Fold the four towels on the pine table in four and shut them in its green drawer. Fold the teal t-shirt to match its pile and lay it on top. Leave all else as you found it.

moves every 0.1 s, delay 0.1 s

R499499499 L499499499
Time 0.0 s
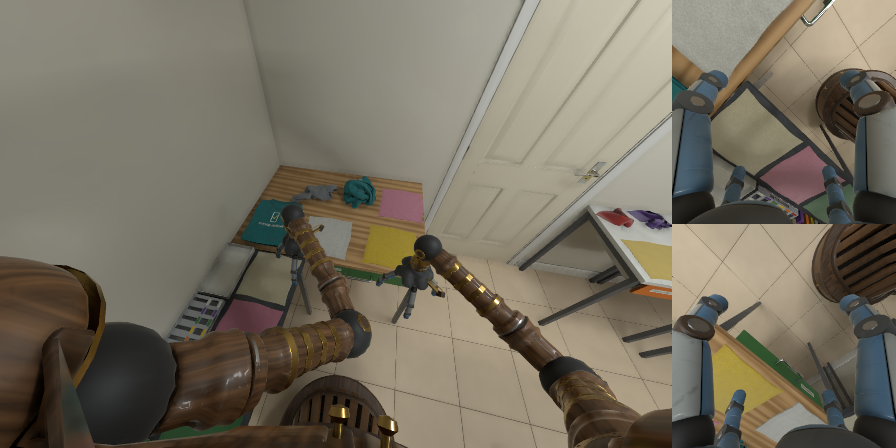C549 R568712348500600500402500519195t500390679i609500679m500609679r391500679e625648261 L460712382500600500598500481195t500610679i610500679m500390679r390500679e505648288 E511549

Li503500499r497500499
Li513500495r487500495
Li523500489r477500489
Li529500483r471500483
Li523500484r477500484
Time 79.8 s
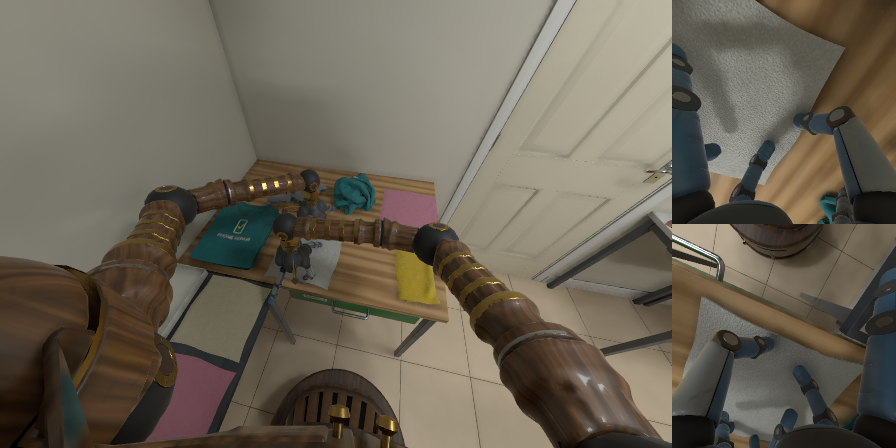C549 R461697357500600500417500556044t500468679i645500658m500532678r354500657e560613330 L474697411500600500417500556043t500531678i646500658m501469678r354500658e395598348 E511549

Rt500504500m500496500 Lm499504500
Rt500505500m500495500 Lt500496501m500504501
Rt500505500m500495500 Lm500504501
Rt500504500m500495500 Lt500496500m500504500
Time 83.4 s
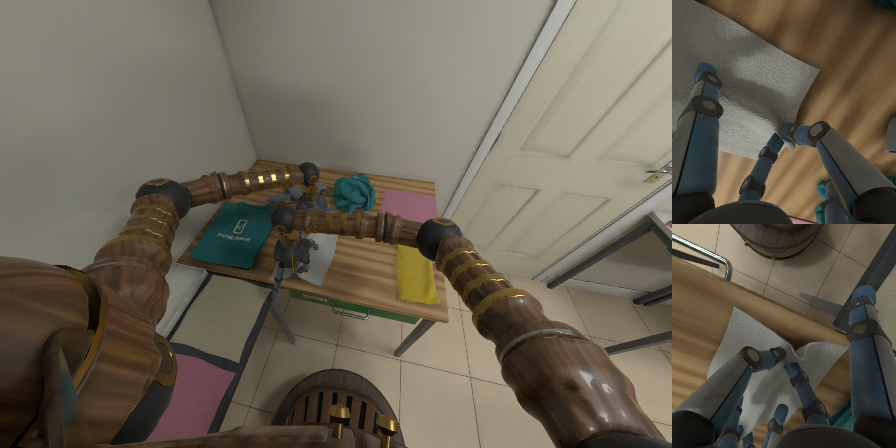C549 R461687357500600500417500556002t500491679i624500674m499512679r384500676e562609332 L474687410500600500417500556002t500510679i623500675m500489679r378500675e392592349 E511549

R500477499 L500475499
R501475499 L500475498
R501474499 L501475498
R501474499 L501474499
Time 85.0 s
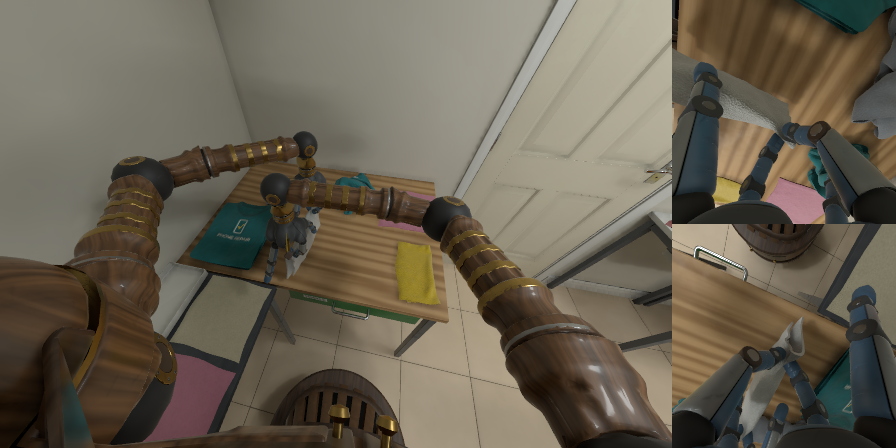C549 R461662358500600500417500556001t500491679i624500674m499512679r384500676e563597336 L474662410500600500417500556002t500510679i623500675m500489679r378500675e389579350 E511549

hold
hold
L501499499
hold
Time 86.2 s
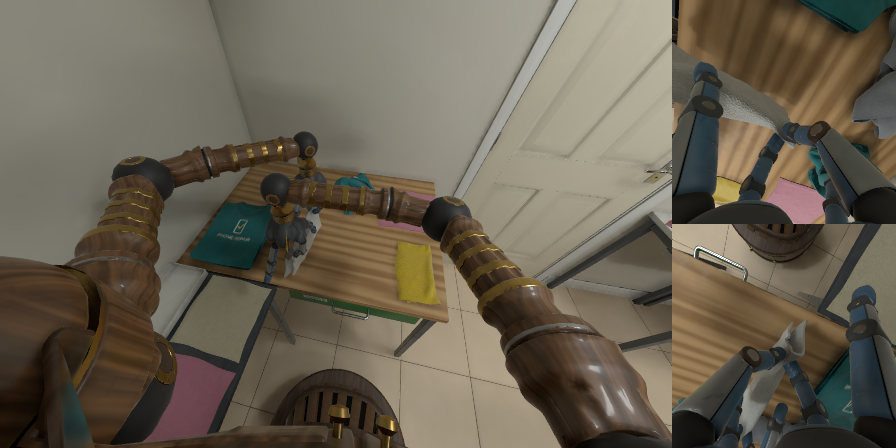C549 R461662358500600500417500556001t500491679i624500674m499512679r384500676e563597336 L474662410500600500417500556002t500510679i623500675m500489679r378500675e389579350 E511549

hold
hold
hold
hold
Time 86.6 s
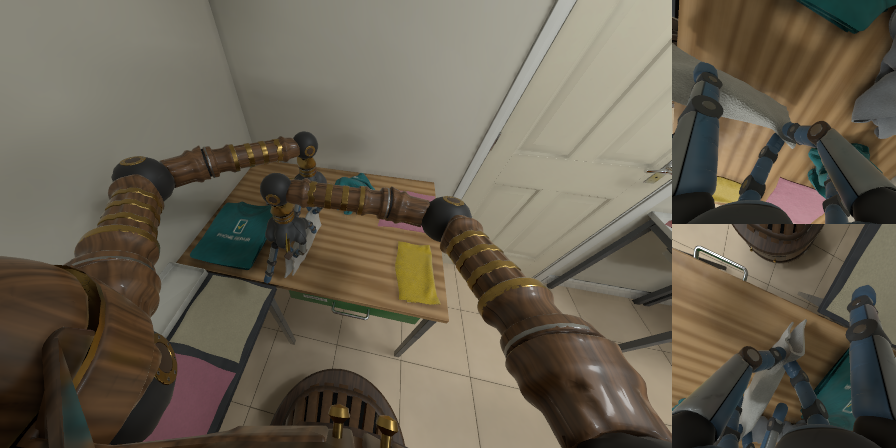C549 R461662358500600500417500556001t500491679i624500674m499512679r384500676e563597336 L474662410500600500417500556002t500510679i623500675m500489679r378500675e389579350 E511549

hold
hold
hold
hold
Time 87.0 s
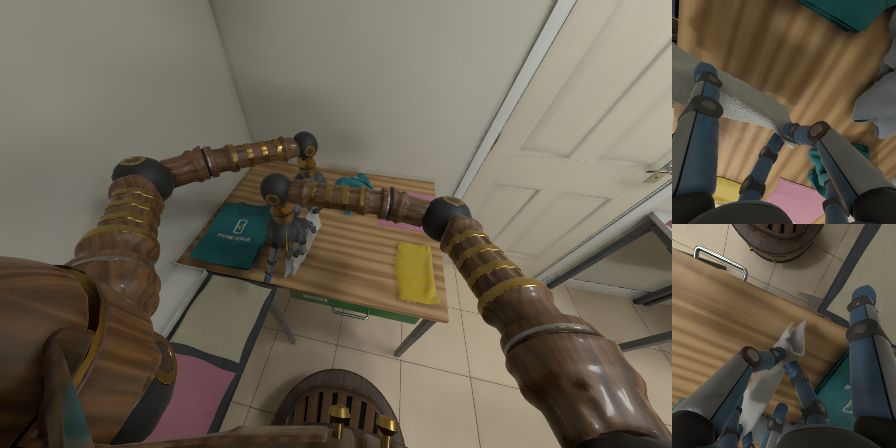C549 R461662358500600500417500556001t500491679i624500674m499512679r384500676e563597336 L474662410500600500417500556002t500510679i623500675m500489679r378500675e389579350 E511549

hold
hold
hold
hold
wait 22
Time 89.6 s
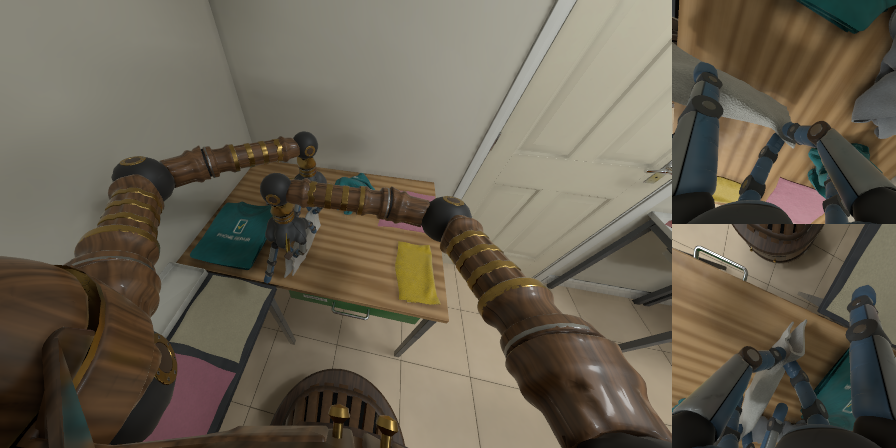C549 R461662358500600500417500556001t500491679i624500674m499512679r384500676e563597336 L474662410500600500417500556002t500510679i623500675m500489679r378500675e389579350 E511549

hold
hold
hold
hold
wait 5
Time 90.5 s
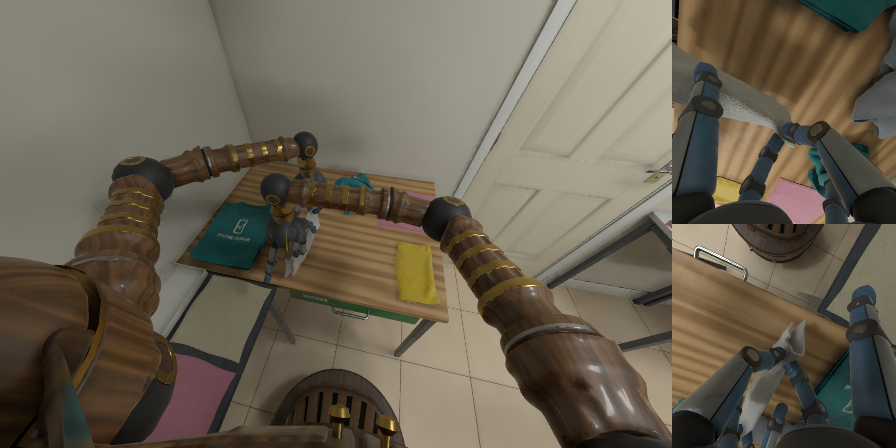C549 R461662358500600500417500556001t500491679i624500674m499512679r384500676e563597336 L474662410500600500417500556002t500510679i623500675m500489679r378500675e389579350 E511549

hold
hold
hold
hold
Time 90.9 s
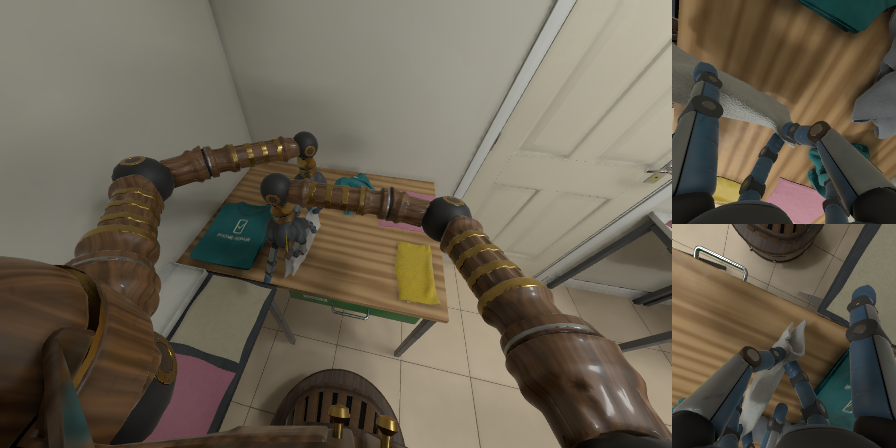C549 R461662358500600500417500556001t500491679i624500674m499512679r384500676e563597336 L474662410500600500417500556002t500510679i623500675m500489679r378500675e389579350 E511549

hold
hold
hold
hold
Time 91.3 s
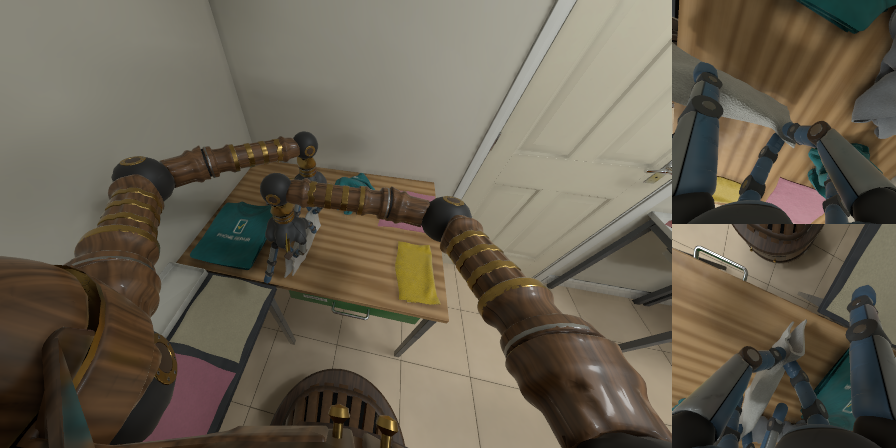C549 R461662358500600500417500556001t500491679i624500674m499512679r384500676e563597336 L474662410500600500417500556002t500510679i623500675m500489679r378500675e389579350 E511549

hold
hold
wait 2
R504501497 L503501497
R508504494 L506504495
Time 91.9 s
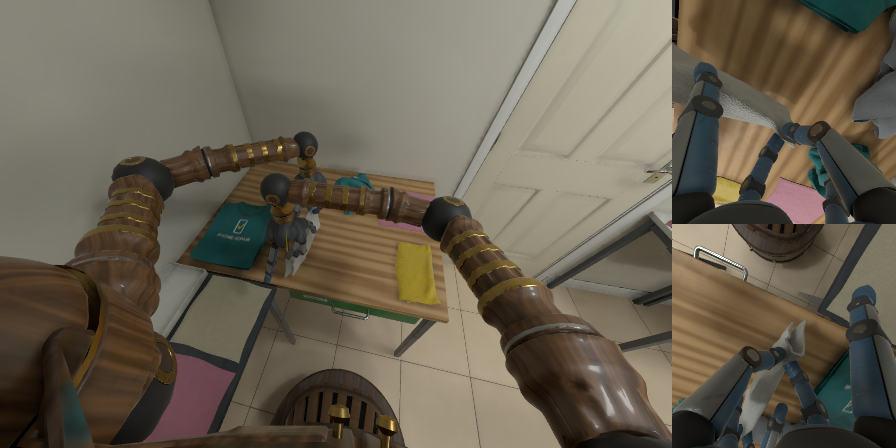C549 R461662357500600500417500556001t500491679i624500674m499512679r384500676e563597336 L474662410500600500417500556002t500510679i623500675m500489679r378500675e389579350 E511549

R513508492 L509508493
R517510491 L511510492
R518512491 L512511492
R518512492 L513511492501500501500
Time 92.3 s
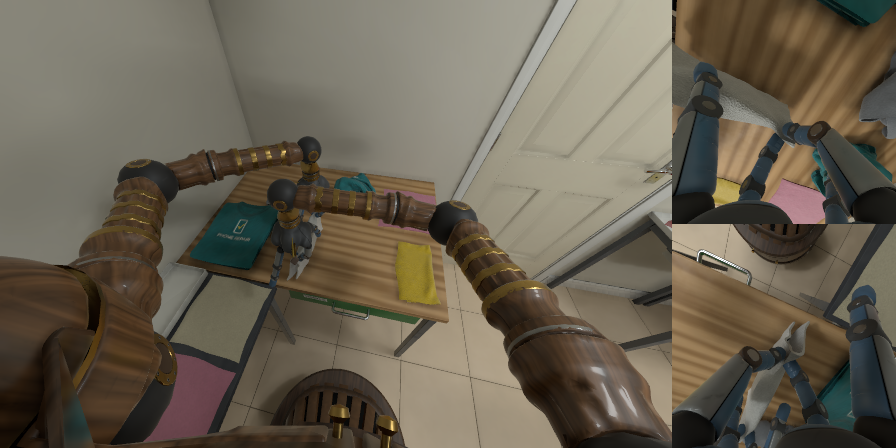C549 R467666354500600500417500556001t500491679i624500674m499512679r384500676e570601334 L478666407500600500417500556002t500510679i623500675m500489679r378500675e391582351 E511549

R518512492502500503500e524510493 L515511493503500504500
R518512493504500506500e533512490 L517511493505500506500
R520512494505500508500e536515487 L519511494505500508500
R520512494505500508500 L519512494505500508500
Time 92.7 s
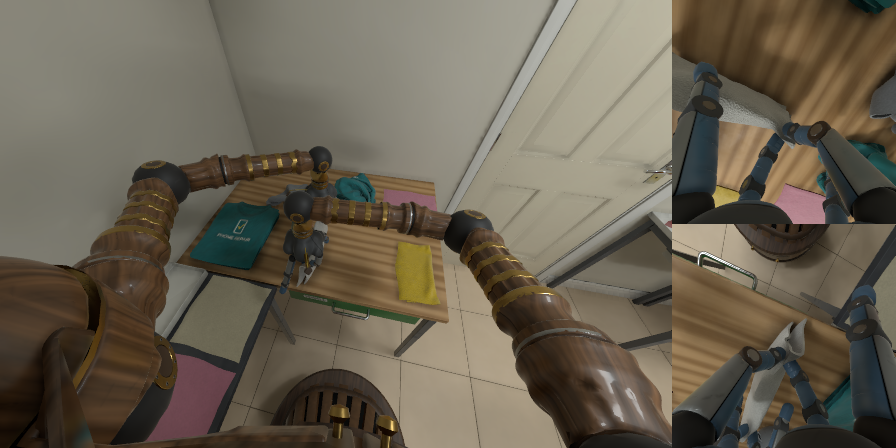C549 R474672352494600505417492556001t500491679i624500674m499512679r384500676e583607330 L484671405494600504417492555002t500511679i623500675m500489679r378500675e399583354 E511549

R519513494505500508500 L519513495506500508500
R518513495505500508500 L518513495506500508500
R518513495505500508500 L518512495505500508500e534501510
R519513495505500508500 L518512494505500508500e534501509
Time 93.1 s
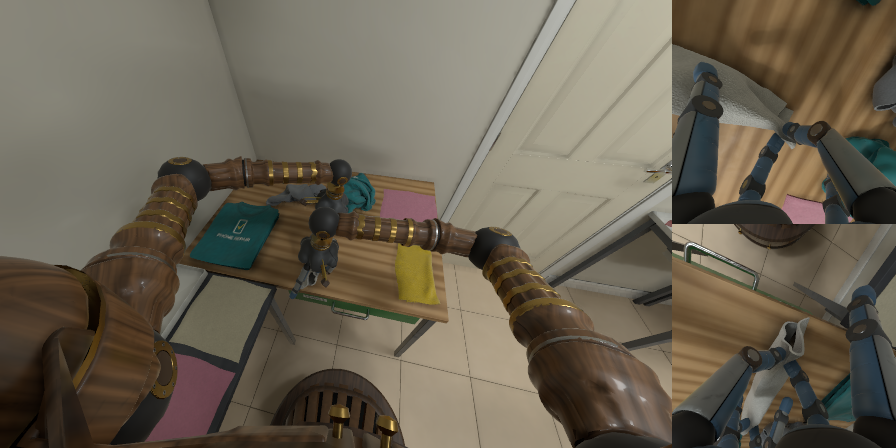C549 R481678350482598512419478555001t500491679i624500674m499512680r384500677e598615321 L491677403482598512419478554002t500511679i623500675m500489678r378500675e411584358 E511549

R519513494505500508500 L519512494506501508500e534504507
R519513494505500508500 L519513495506501508500e536506506
R519513495505500508500 L519513495506500508500e538506505
R519513495505500508500 L519513494505500508500
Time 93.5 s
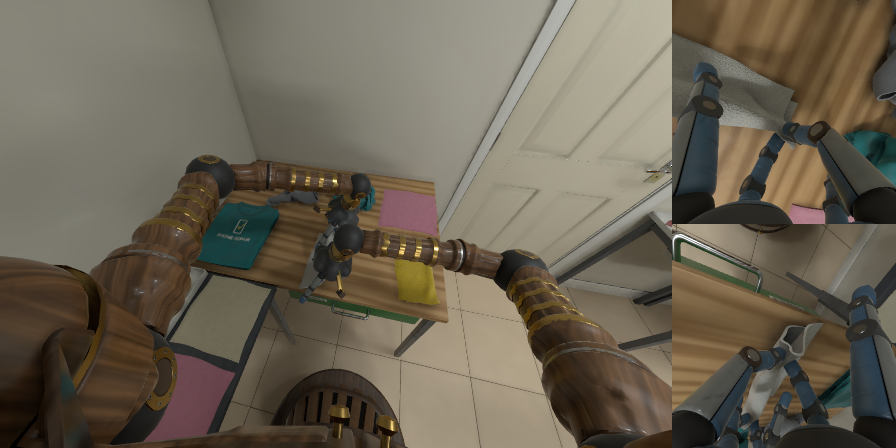C549 R489683349470593520423464552001t500491679i624500674m499512680r384500677e612622309 L499683402470593520423464552002t500511679i623500675m500490678r378500675e426585361 E511549

R519513495505500508500 L518512495505500508500
R518513495505500508500e528511466 L518513495506500507500
R518513495505500507500e527509466 L518513495506500507500
R517513495505500507500e524509466 L517513495505500508500
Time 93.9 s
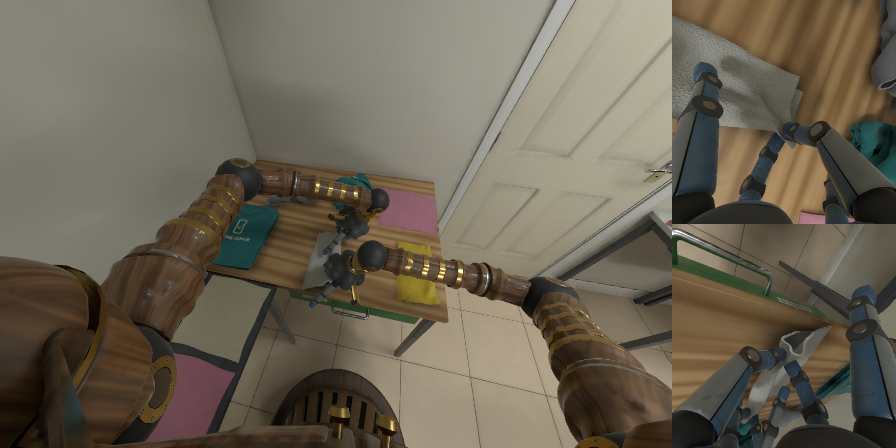C549 R496689347459587527428451549001t500492679i624500674m499513680r384500677e625628293 L506689400460587527427452549002t500511679i623500675m500490678r378500675e442589361 E511549

R514511496504500506500e519508471 L514510496504500507500
R510507497503500505500e513505479 L510506497504501504500
R504503498e507501490 L504503498
Re502500498
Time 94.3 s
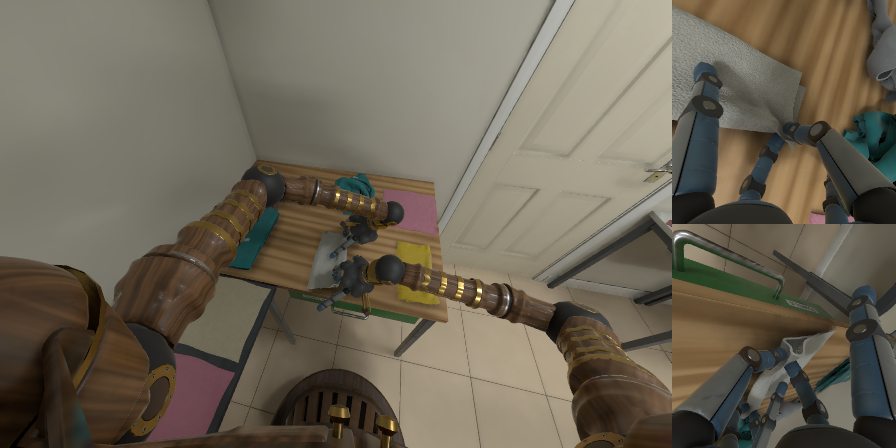C549 R501693346452582531432443546001t500492679i624500674m499513680r384500677e630630284 L511693399453582532432443546002t500511680i623500675m501490678r378500675e451592360 E511549

L499499499500500500500
R499500499 L499499499
R500499499501501500500
R500499499
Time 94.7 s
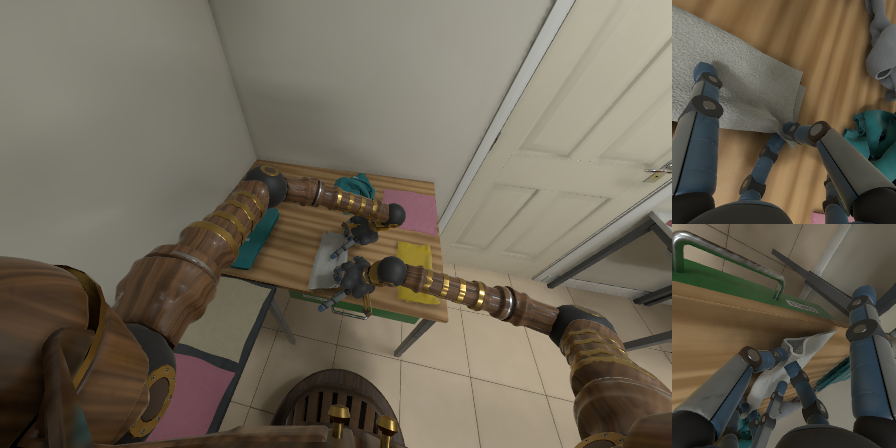C549 R502693346452582531432443546001t500492679i624500674m499513680r384500677e631631283 L512693399452582532432443546002t500511680i623500675m501490678r378500675e452592360 E511549

R499499499500500500500 L498499500
hold
hold
R499500499
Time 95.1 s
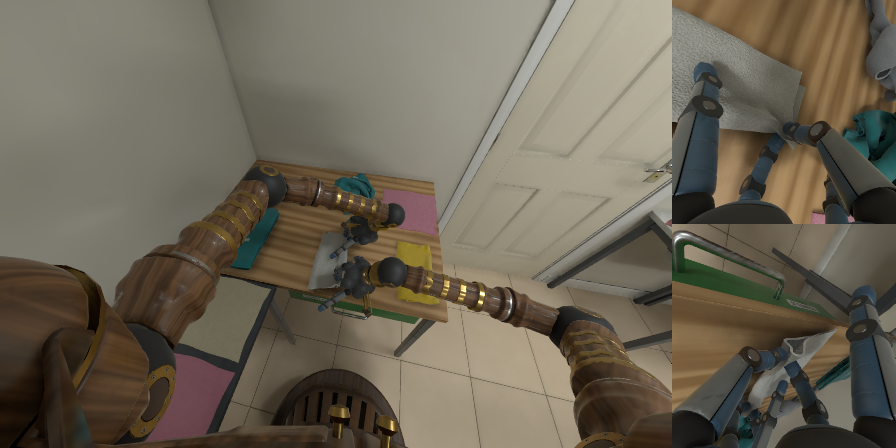C549 R502693346452582532432443546001t500492679i624500674m499513680r384500677e631631283 L511693399452582532432443546002t500511680i623500675m501490678r378500675e451592360 E511549

hold
hold
R500498499t500518488i507500496m501470479r497500499 L499498499t500480486i503500498m499526481r492500495
R500497499t500500495i509500494m501490490r486500493 L500497499t500497494i513500491m499507492r485500490
R500496499t500483500i515500489m500514498r481500490 L501496499t500515499i521500485m499484499r480500485
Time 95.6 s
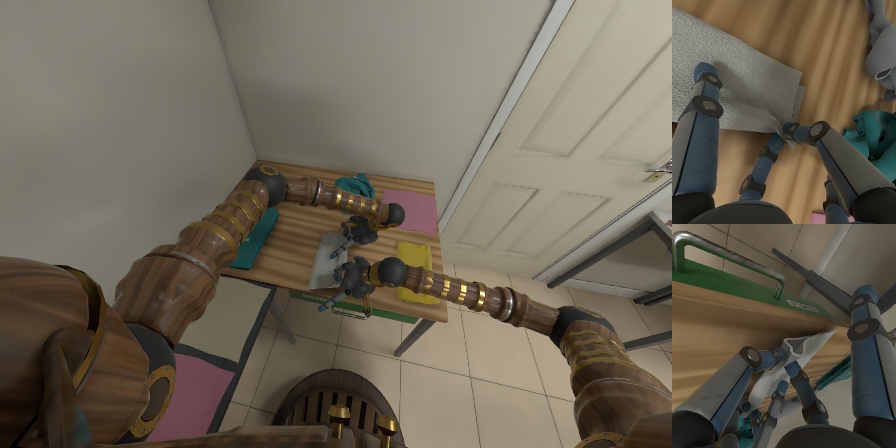C549 R502693346452582532432443546002t500491678i628500671m500513679r380500675e631631283 L512693399452582532432443546003t500512679i623500675m501490677r373500672e451591360 E511549

R500496499t500478501i511500492m500523500r478500486 L501496499t500521500i519500486m499475501r483500487
R501496499t500478502i510500492m500526502r482500487 L500496499t500522501m500472504
R501497499t500486501i509500492m500515502r488500490 L500496499t500513501i506500495m500484503r491500492
R500497499t500494500i505500495m500505500 L500496499t500504500i506500495m500495501r495500496
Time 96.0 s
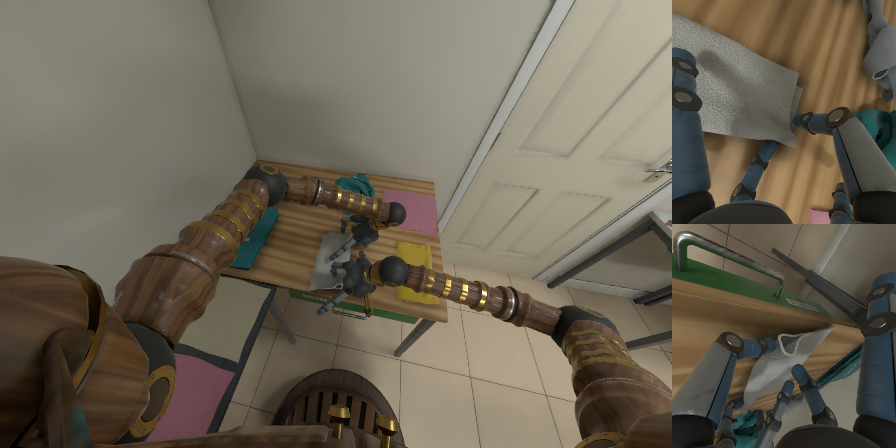C549 R502691346452582532432443546049t500467678i640500663m500535679r357500660e631630283 L512691399452582532432443546051t500535678i642500661m500465679r358500662e451591360 E511549

R500497499i505500496 L500497499r495500496
R500496499m500499500 L500497499t500499500
R501497499 L500496499
R500498499i505500496 L500497499
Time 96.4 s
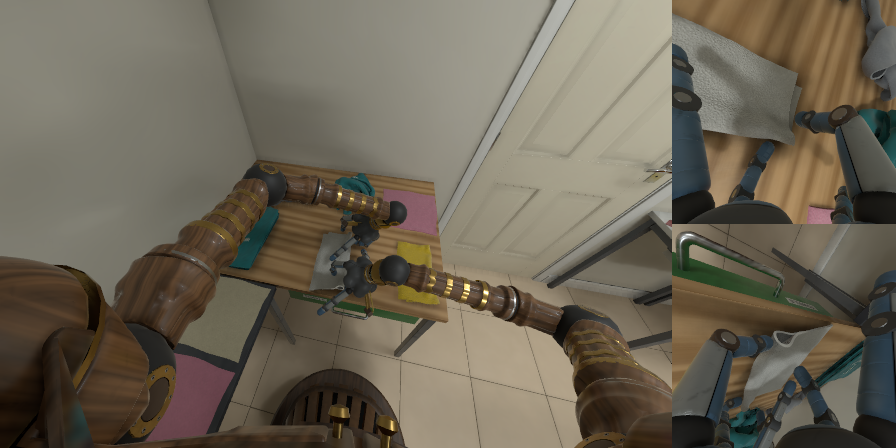C549 R503690346452582532432443546051t500465679i643500660m500535679r354500657e632630283 L513690399452582532432443546050t500535679i646500658m500465679r356500659e452590360 E511549

Lr498500498
hold
hold
hold
hold
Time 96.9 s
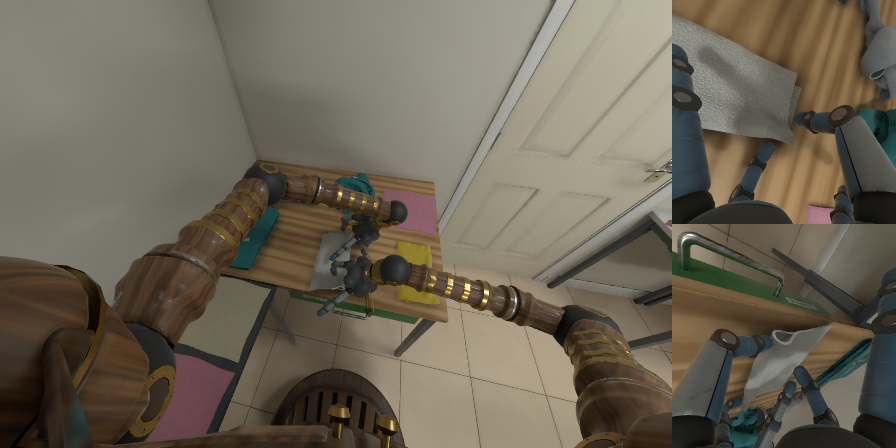C549 R503690346452582532432443546050t500465679i646500657m500535679r354500657e632630283 L513690399452582532432443546050t500535679i646500658m500465679r356500660e452590360 E511549

hold
R498500499 Lr497500497
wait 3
R502497499 L502497499
R506495498 L506495498
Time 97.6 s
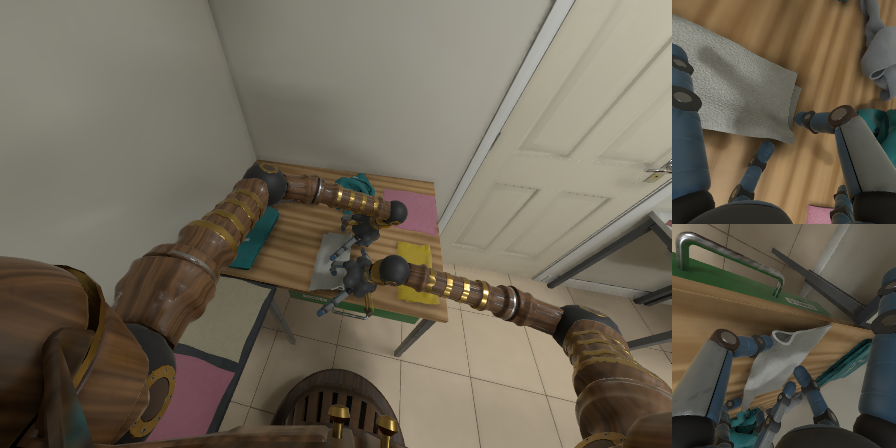C549 R503690346452582532432443546050t500465679i646500657m500535679r354500657e632629283 L513690399452582532432443546050t500535679i646500658m500465679r356500660e452590360 E511549

R510493497 L510493497
R512492497 L512491496
R512491497e512487497 L512490496
R512490497 L512490497
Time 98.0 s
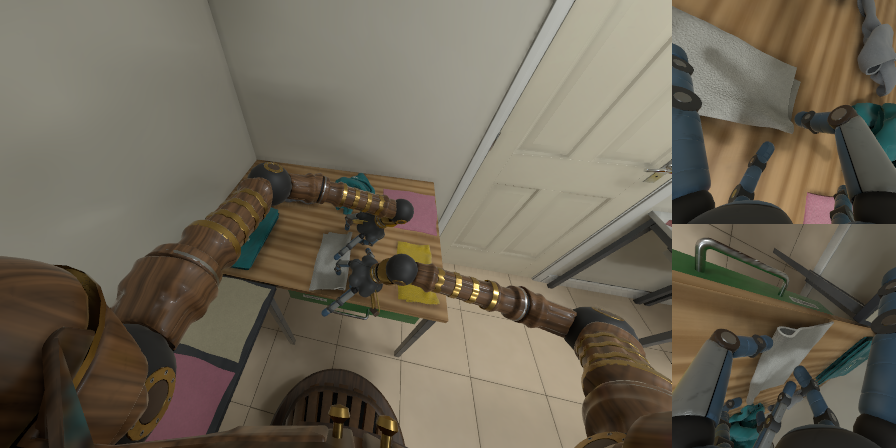C549 R508687345452582532432443546050t500465679i646500657m500535679r354500657e637626281 L518687398452582532432443546050t500535679i646500658m500465679r356500660e456589360 E511549

R511490497499500498500 L511490498499500498500
R509490497497500496500 L509490498497500496500
R506489499495500491500 L506489498494500492500e489494503
R503489499492499488500 L503489499492500488500e478495504
